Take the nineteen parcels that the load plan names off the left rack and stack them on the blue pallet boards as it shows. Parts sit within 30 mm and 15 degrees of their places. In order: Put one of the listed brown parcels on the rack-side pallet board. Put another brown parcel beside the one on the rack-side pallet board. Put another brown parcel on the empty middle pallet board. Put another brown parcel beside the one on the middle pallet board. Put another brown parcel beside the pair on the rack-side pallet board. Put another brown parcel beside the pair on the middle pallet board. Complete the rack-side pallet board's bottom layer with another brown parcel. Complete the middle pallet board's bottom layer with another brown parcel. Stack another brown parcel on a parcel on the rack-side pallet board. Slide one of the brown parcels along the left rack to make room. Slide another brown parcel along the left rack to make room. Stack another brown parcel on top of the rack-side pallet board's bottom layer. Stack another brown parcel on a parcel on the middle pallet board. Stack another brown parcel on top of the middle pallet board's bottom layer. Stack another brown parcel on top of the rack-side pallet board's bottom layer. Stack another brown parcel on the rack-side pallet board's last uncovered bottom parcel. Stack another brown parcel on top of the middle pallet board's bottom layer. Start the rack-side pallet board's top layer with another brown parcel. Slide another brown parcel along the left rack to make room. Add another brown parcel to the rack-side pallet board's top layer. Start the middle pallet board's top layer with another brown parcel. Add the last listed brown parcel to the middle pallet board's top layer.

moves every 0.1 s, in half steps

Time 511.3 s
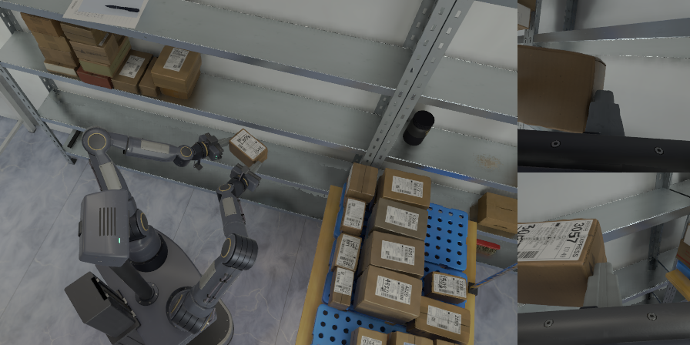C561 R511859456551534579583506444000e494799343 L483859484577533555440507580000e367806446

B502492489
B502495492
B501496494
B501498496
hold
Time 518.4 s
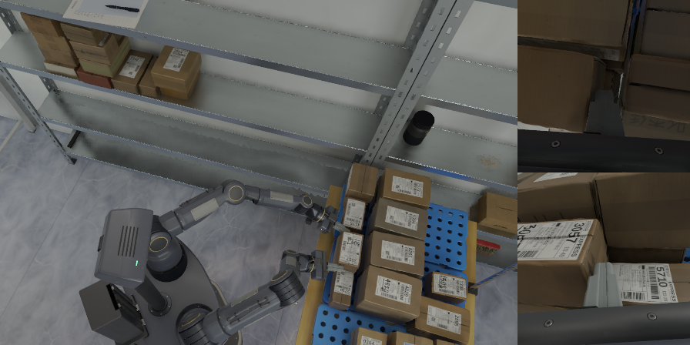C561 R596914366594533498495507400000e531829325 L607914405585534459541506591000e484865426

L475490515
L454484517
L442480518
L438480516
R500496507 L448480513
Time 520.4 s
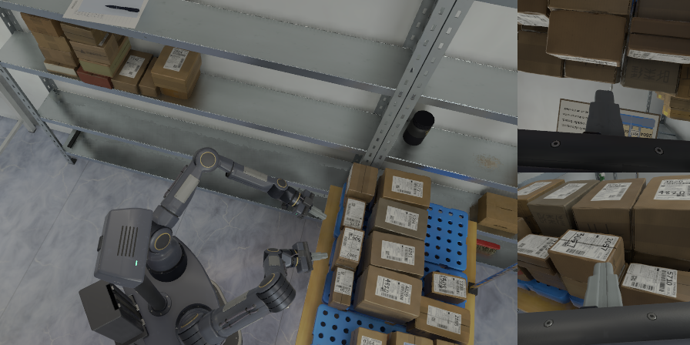C561 R576893374592533521520507402000e520809316 L579892413586533460540506591000e457841449

R469456503498478499500 L492462502500498500500
R487482501 L496486499
hold
hold
hold
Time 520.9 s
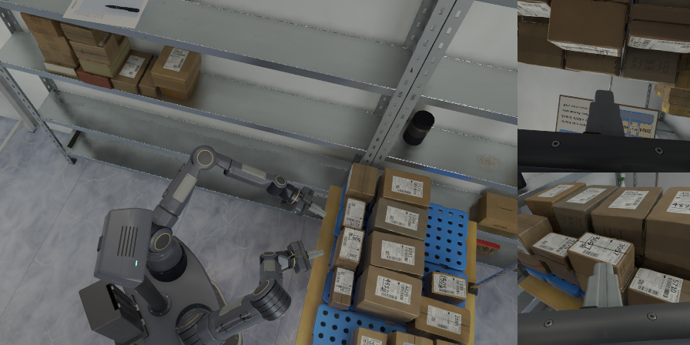C561 R572887374590532530530506405000e517804311 L578887413586533461540506592000e456838449

hold
R486486510501496498500 L476488510500494500500
R470472523502492497500 L451476522500486500500
R448452540503486495500 L418460538500476500500
R437442549503482495500 L399452545499470502500
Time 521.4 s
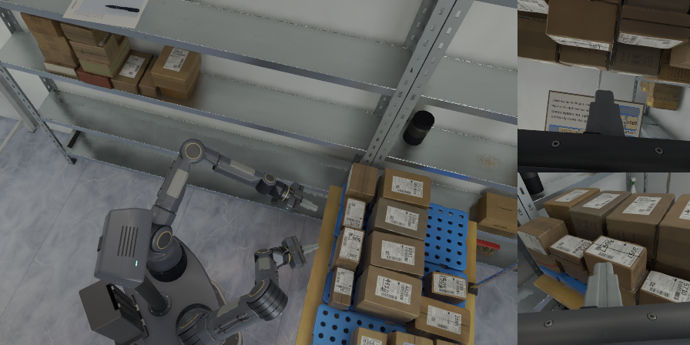C561 R567882379589530535535506407000e514802311 L569883418589533469531506595000e445836454

R434434554502478494500 L387448551499466502500
R433434556503478492500 L383448551499466502500
R433434556503478492500 L385448552499466502500
R431434555503478492500 L386446550499466502500e381464494
R431434552503478492500 L386446550500466500500
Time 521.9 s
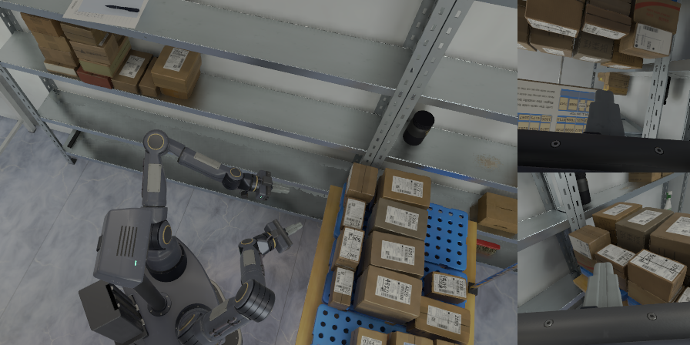C561 R548864395581523554554505416000e505795308 L537869433594535500498507600000e413829458

R432436553505480493500e465478495 L385448552500466500500
R431432555505478493500e466478496 L383446553499466502500
R429434553502478494500e472482495 L385446552499466502500
R433436549502480494500 L388448550499466502500e392444414
R436438548505480493500 L391450546497468501500e391478425
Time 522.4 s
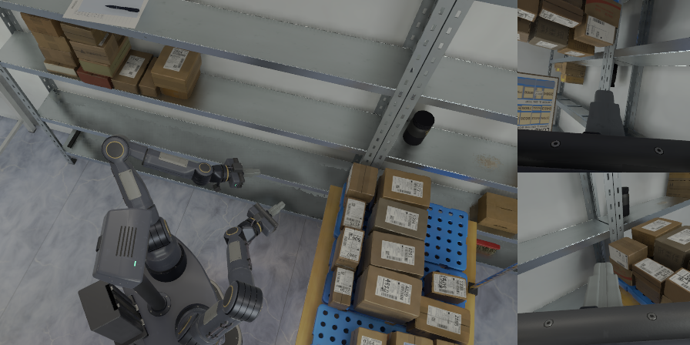C561 R530847409571518568569504428000e498790307 L507856446589536527468507594000e383812442

R445446542503482495500 L404456541498472499500e408494437
R460460531502486497500 L431466530500480500500e436496449
R479478517 L462480517500488500500e465496469
R492490504501498498500 Le486500488
hold
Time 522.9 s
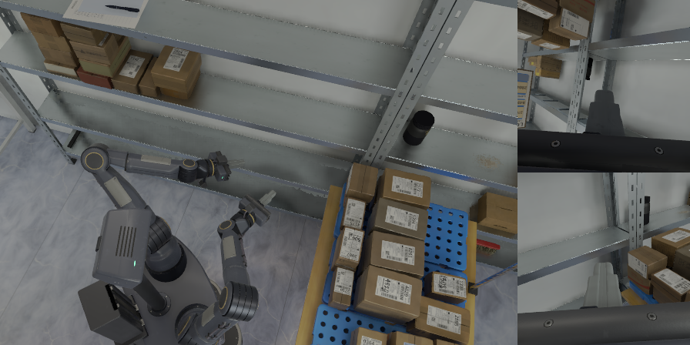C561 R523840415566515574574503433000e495789306 L495850452585537538457508590000e369811431

hold
hold
hold
R499500494
R500500493
hold
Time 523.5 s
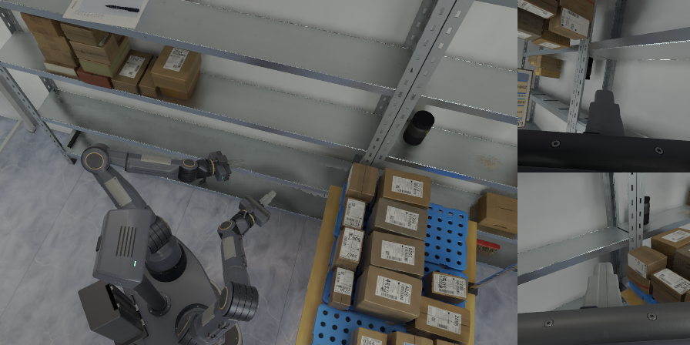C561 R523841415566515574574503433000e495789306 L495850452585536538457508590000e369811431

hold
hold
B501501502
B503507510
B506516523
B509526537
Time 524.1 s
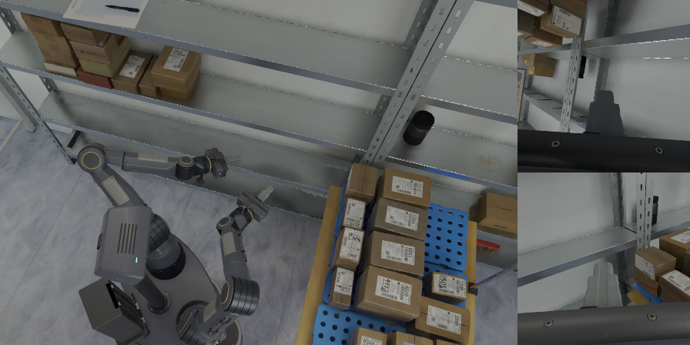C561 R519840422562515577577503437000e495789311 L489850458583536542453508588000e365811432

B512534549
B515542559
B517548568
L497498501 B517553575
B518556580
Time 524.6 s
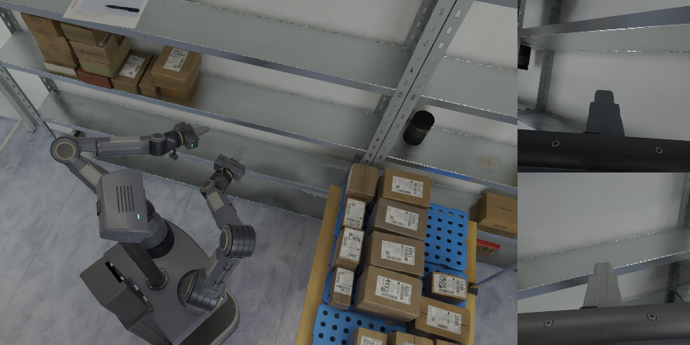C561 R490841467543515589590503456000e493789350 L452850495571537560434508575000e340811440

B518556580
B518555579
B517554577
B516549569
B515544563
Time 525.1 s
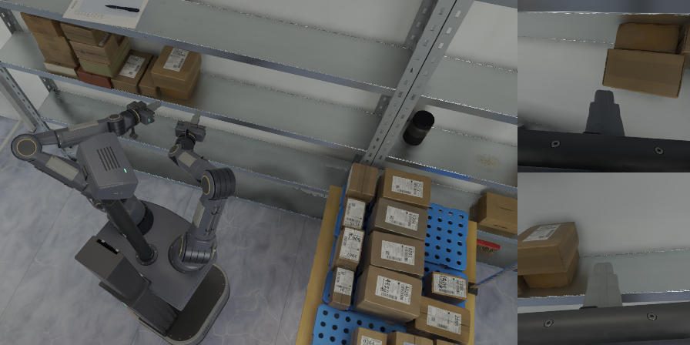C561 R443841507518515597598503482000e477789396 L400850524553536576416508554000e306811441

B513537554
R502498497 B510528541
B507519528
B504511516
hold
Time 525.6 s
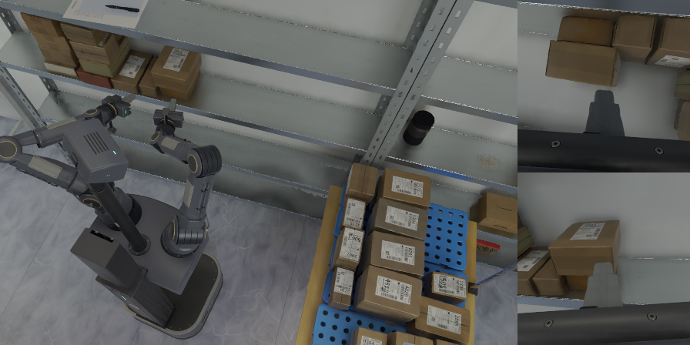C561 R421840520507515599600503493000e466789416 L376850532544536582411508545000e289811438

hold
hold
hold
R501500503 L499500502
R508510517504500498500 L505504518
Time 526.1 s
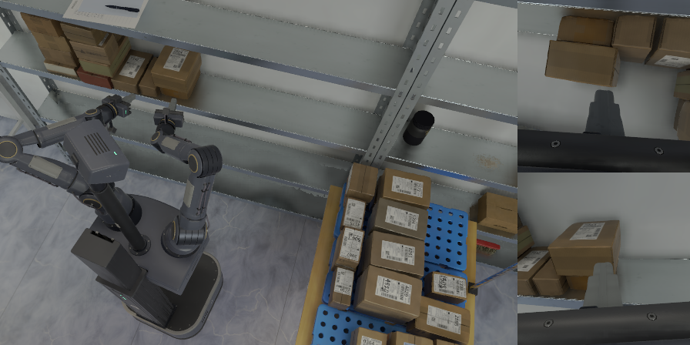C561 R422841520507515599600503493000e465789417 L376850533544536582411508545000e289811438

R516522537508500498500 L509508540
R526540569514500497500 L511516573503500499500
R533548590517498497500 L513520594e508530595
R533556600518498495500 L515524605503498499500
R532552595518498495500 L514524599503498499500
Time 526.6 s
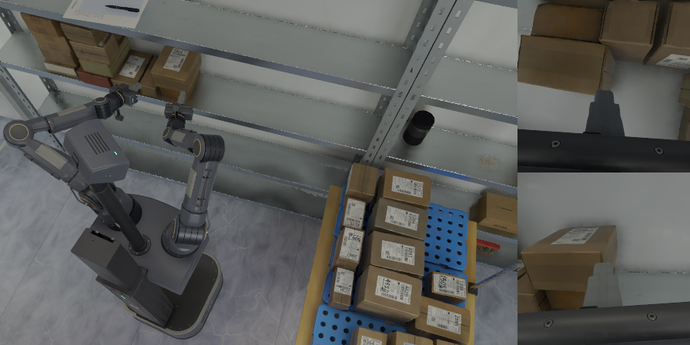C561 R428852541506502600600501494000e466800435 L379855554544535583411508544000e292815457

R526544576515498496500 L512518581
R522530554512500496500 L509512557503500499500e509536554
R512512525508500498500 L505504528
hold
R501496496
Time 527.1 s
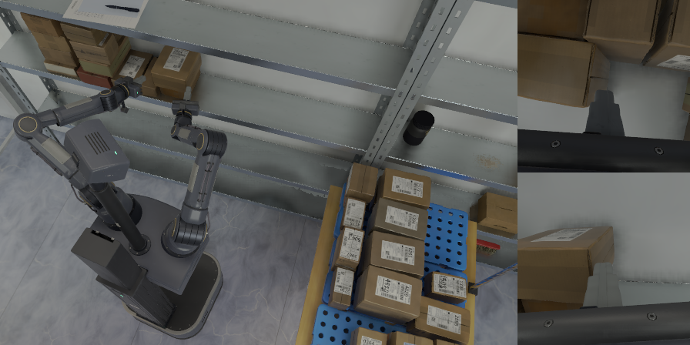C561 R432858551506495600600499494000e467810447 L381858565544534583411507544000e294822469

hold
L501498498
hold
R498498499
hold
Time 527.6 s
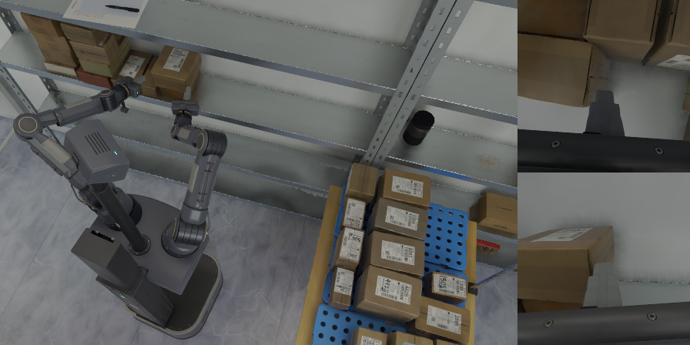C561 R432858551506495600600499494000e467810447 L381858565544534583411507544000e294822469

hold
hold
R509498516 L510498514
R517498536500498500500 L516498533500498500500
R524498557 L522498554
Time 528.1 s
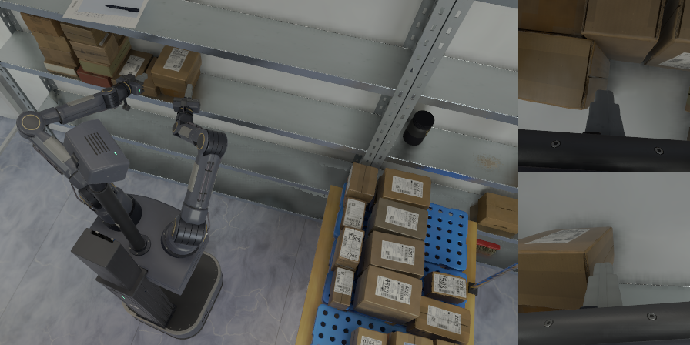C561 R433858557505495600600499495000e467812448 L383858570543534584410507544000e296823472

R524498565e495526525 L520498562e532514549
R520498570 L516498557
R517498567 L511498541
R516496565 L511496527502500501500
R510498556 L515496517
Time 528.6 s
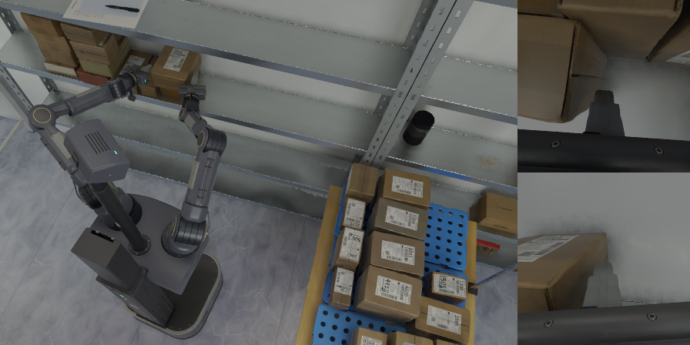C561 R438858573505495600600499495000e466820455 L386858582543534584410507544000e303824481

R492498536 L523498506
R477498516 L528498498
R471496504 L530498492
R473498501 L531498490e510512517
R473498501
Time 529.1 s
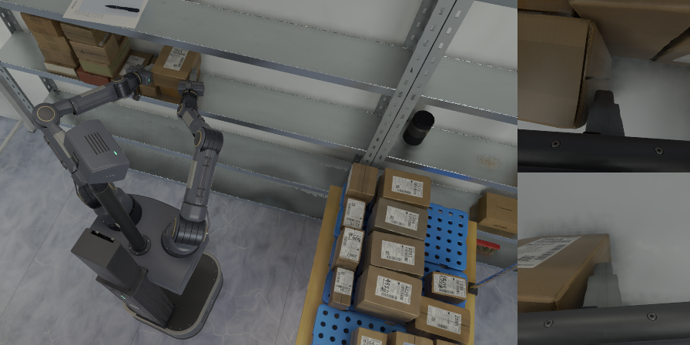C561 R436858578506495600600499493000e463823458 L389858583541534585409506541000e306826484

L531496490
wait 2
R471498500 L531496490
R471496500 L532496488
R470492499 L532492488
R469484496 L532484485
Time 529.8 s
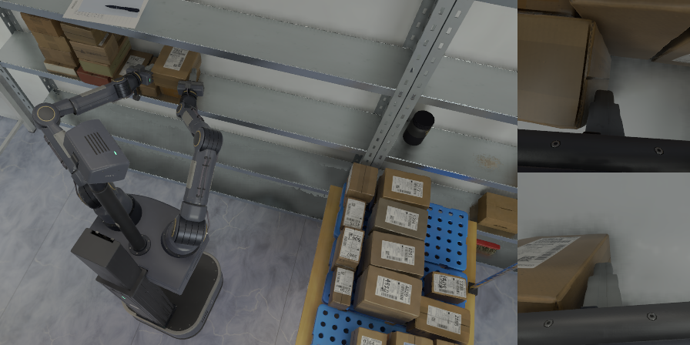C561 R436858578508495600600499492000e462823458 L389858583540534585409506540000e306826484

R467478485 L528478473
R462470467e489472485 L525472456
R454474440 L517474429e483480469
R447480418 L509478409e472480456
R443486406 L505484397e467480449
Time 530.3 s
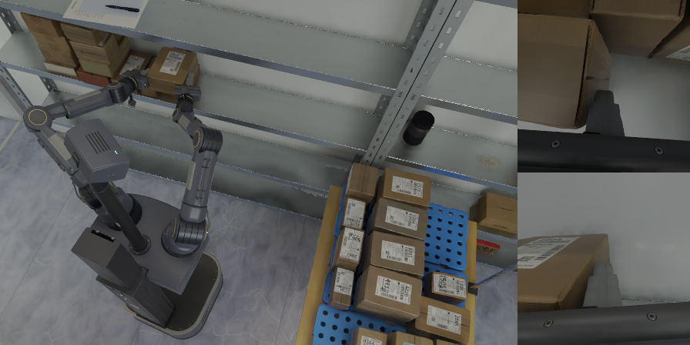C561 R433854566508496600600499492000e463815452 L386854571540534585409506540000e302820476

R443488403 L506488395e468480444
R442490400 L504490391e469480440
R442490397 L504490389e470482434
R439488395 L502490387e471484429
R441490399 L504492391e473492430
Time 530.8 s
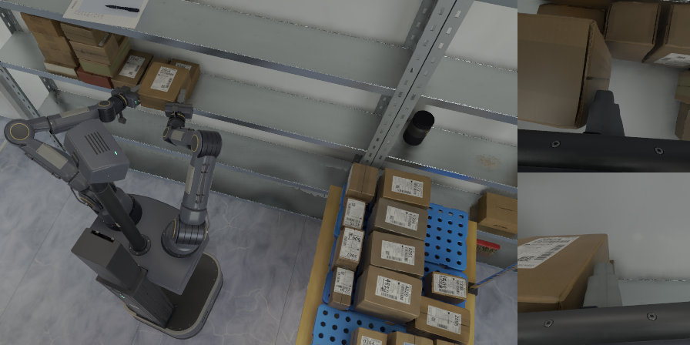C561 R427854544508496600600499492000e463805443 L380854548539535585409506540000e294814457

R445490414 L508492406e475498444
R450490434 L514494427
R459490465 L522492457
R465492483 L527494478
hold
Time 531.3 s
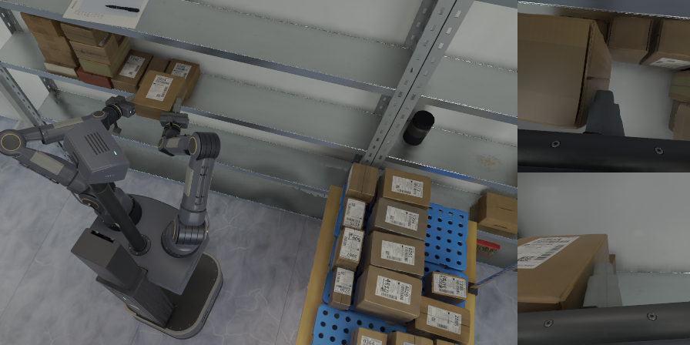C561 R423854532509496600600499491000e462801439 L377854536539535585408506540000e289813446

hold
hold
hold
Le516482499
Le531462487
Le538454483
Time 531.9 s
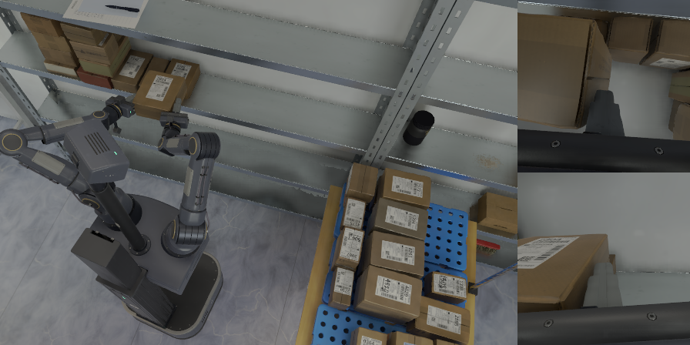C561 R423854532509496600600499491000e462801438 L377854536539534585408506540000e292809444

Le540456484
Le534466489
hold
hold
hold
B496499500
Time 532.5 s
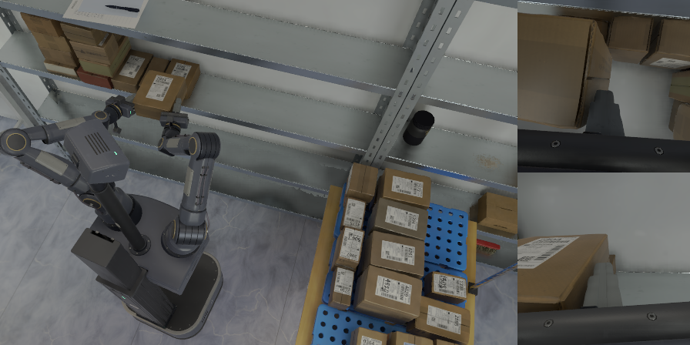C561 R423854532509496600600499491000e462801438 L377854536540534585409506540000e298802440

B485498500
B470496500
B460495500
B460495500
B470496500
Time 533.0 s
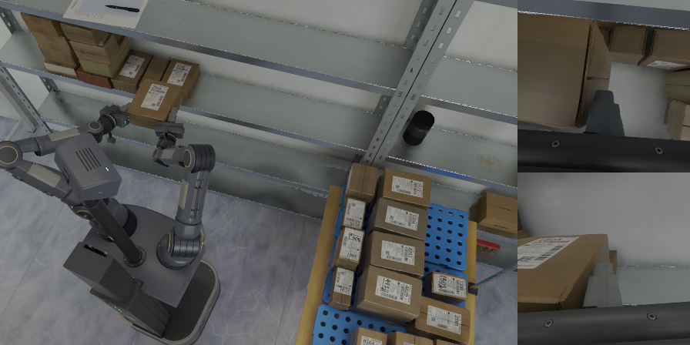C561 R420853519509496600600499491000e458801424 L374854523540534585408506540000e294802425

hold
hold
hold
hold
hold
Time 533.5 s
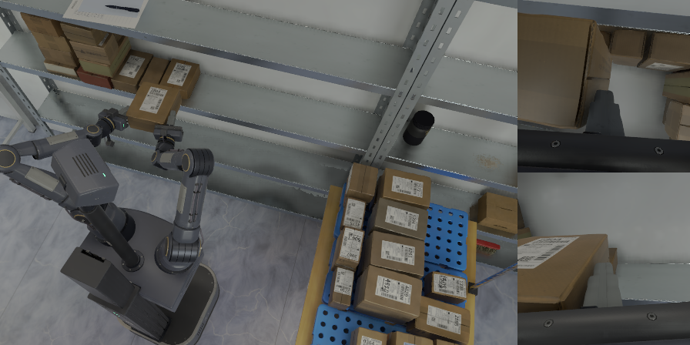C561 R419854515509496600600499491000e457801422 L373854519540534585409506540000e294802423

hold
hold
hold
hold
B501499498
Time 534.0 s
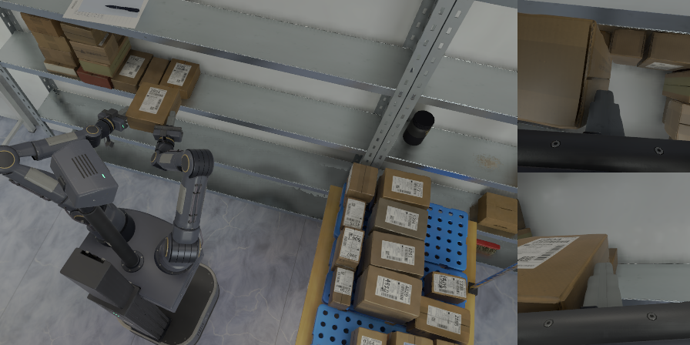C561 R419854514509496600600499491000e457801421 L372854519540534585409506540000e294802423

B502498496
B504497494
B505497492
B506496489
B507495487
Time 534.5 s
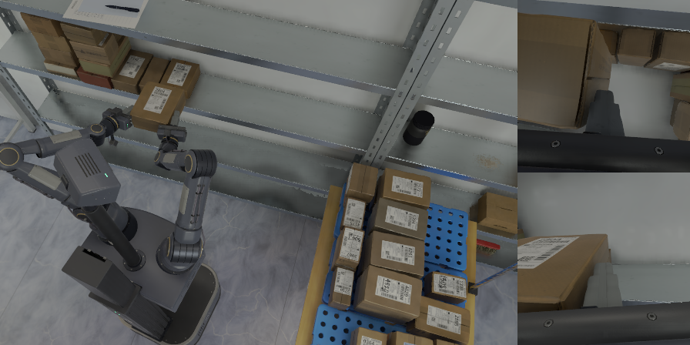C561 R424854515511496599599499489000e461801421 L378854520542534584410506542000e297802426

B508494486
B509494486
B509494485
B508494485
B508493485
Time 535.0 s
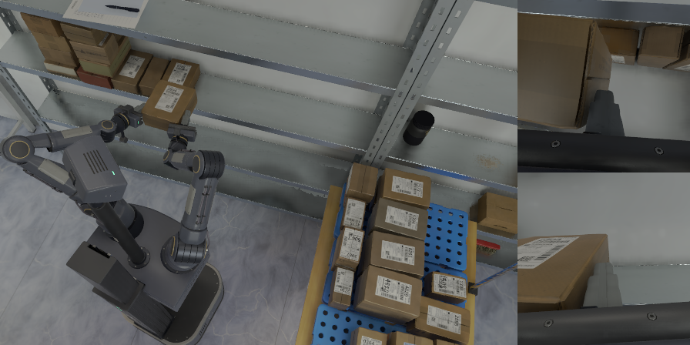C561 R435854516516496599599499484000e467801420 L389854523546534582412506546000e304802434

B508494486
B508495487
B507496488
B505496491
B504497493
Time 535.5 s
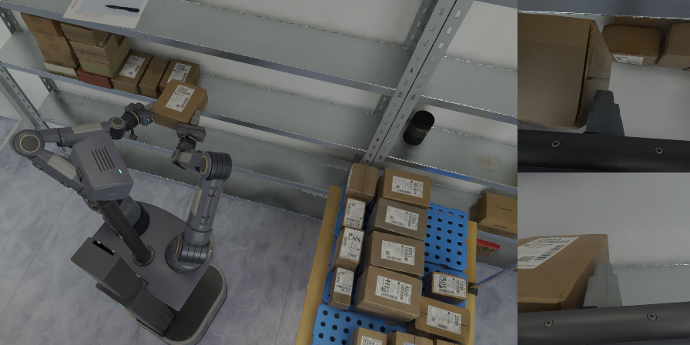C561 R446854516521496598598499479000e473801418 L400854525550534580414506551000e311802440

B502498496
hold
B501499499
B502499497
B503498494
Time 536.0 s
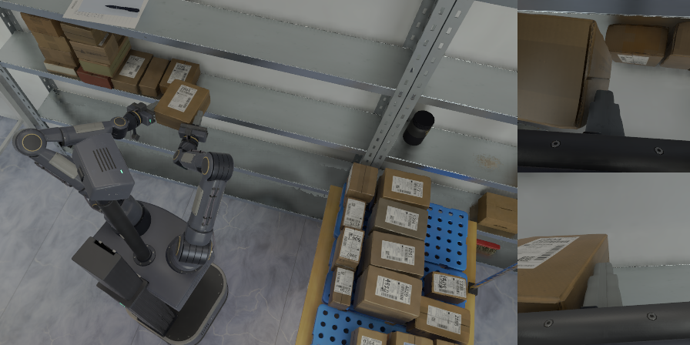C561 R448854515522496597598499478000e475801418 L403854525550534579415506551000e312802441

B504497492
B506495490
B507495488
B508494486
B508494486
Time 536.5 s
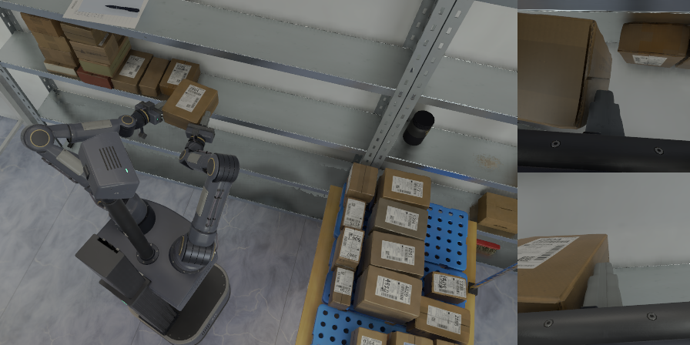C561 R457854515526496597597499474000e479801417 L412854527553534577417506555000e318802446

B508494485
B509494485
B509494485
B508494486
B507494487
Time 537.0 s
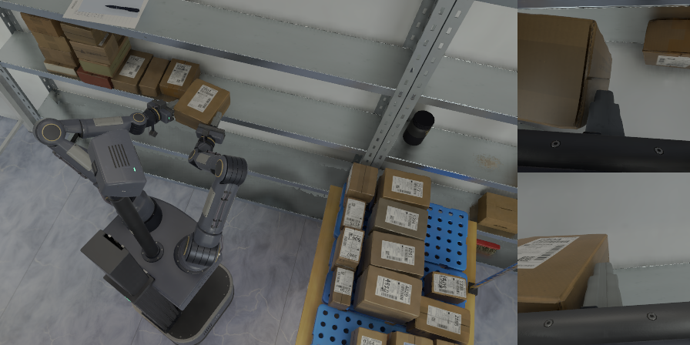C561 R469854514531496595595499469000e486801415 L425854528557534574420506559000e327802452

B507495488
B506496490
B504497492
B503498495
hold
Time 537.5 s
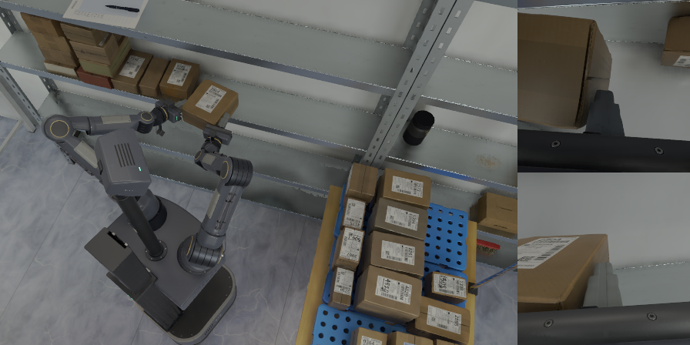C561 R476854513534496594594499466000e490801413 L433854528560534573422506562000e332802456

B501499498
B501499498
B503498495
B504497493
B505496490
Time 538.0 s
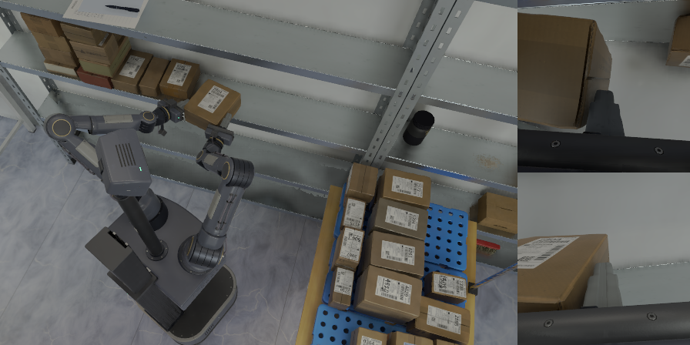C561 R478854512535496594594499465000e492801412 L435854528561534572422506563000e334802457

B506495489
B508495487
B508494486
B509494485
B509493485
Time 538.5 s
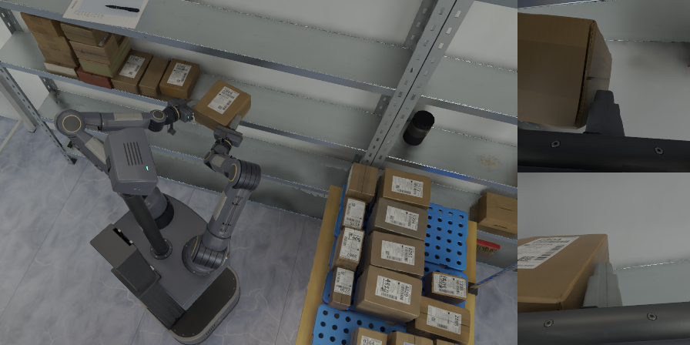C561 R490854510539496592592499461000e498801410 L447854529564534569425506566000e342802462

B509494485
B508494485
B507494486
B507494488
B506496490
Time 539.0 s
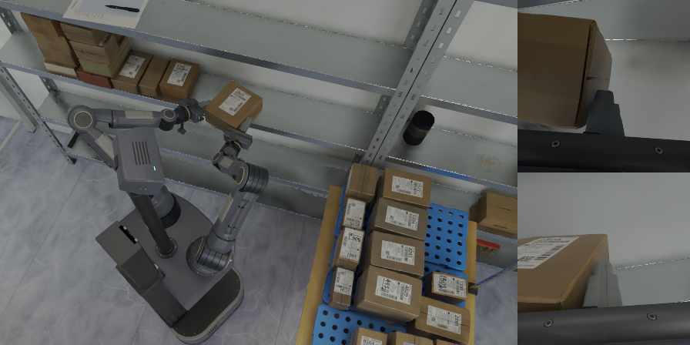C561 R500854508544496590590499456000e504801407 L458854528567534566429506570000e351802466

B505497492
B503498494
B502498496
hold
B501499498
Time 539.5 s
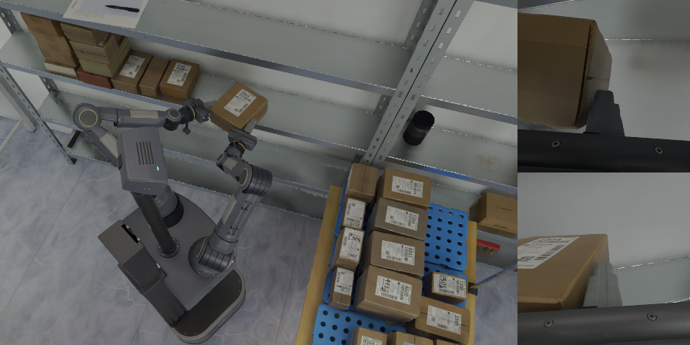C561 R505854506546496589589499454000e506801405 L464854527569534564430506571000e355802468

B502499496
B504497493
B505496491
B506495489
B507495488
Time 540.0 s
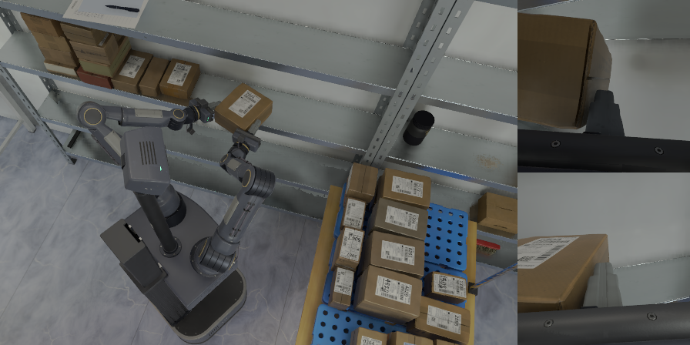C561 R511854504548496588588499452000e509801404 L470854527570534562432506573000e359802470

B508494487
B509494486
B509494485
B509494485
B508494485
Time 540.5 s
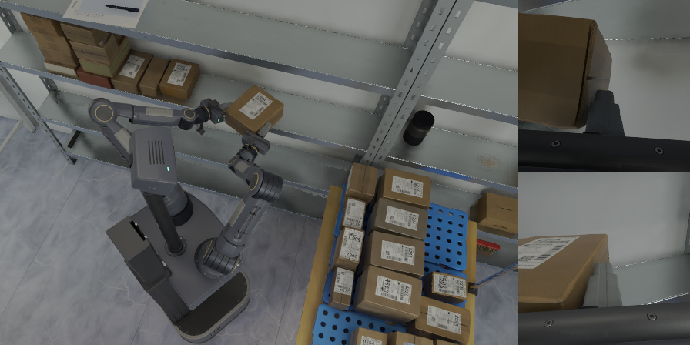C561 R521854501552496585585499448000e515801400 L481854525573534559435506576000e369802474

B508494486
B507495487
B506495489
B505496491
B504497493
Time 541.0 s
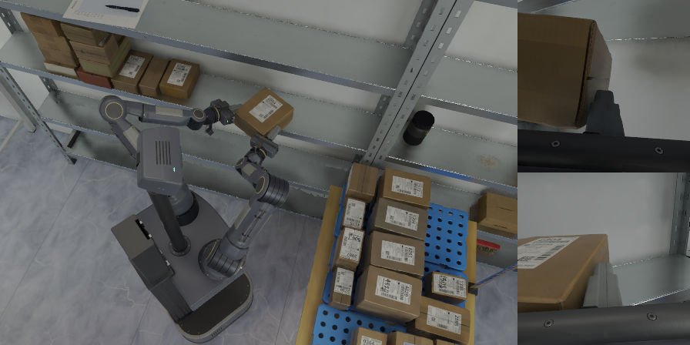C561 R530854497556496583583499444000e519801397 L491854523576534556439506579000e377802477

B503499495
hold
B501499499
B501498497
B503497494
